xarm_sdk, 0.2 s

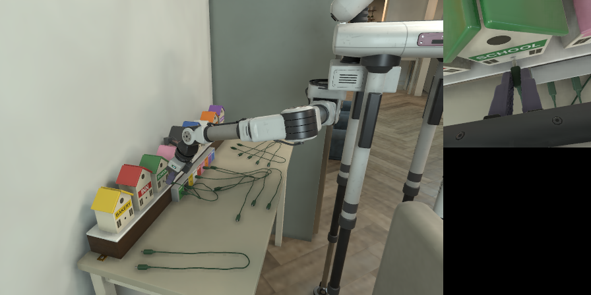R 763 290 115, 51 0 -86, 1 -100 0, 12. Base. Camera 257 1086 642, 32 -86 -40, -94 -34 -3
arm.set_servo_cartesian([763.3, 289.7, 114.8, 179.8, -30.4, 0.7])
arm.set_gripper_position(90)
base.move(0.0, 0.0, 0.0)

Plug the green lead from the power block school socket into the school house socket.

arm.set_servo_cartesian([770.3, 289.7, 114.9, 179.9, -30.4, 0.7])
arm.set_gripper_position(0)
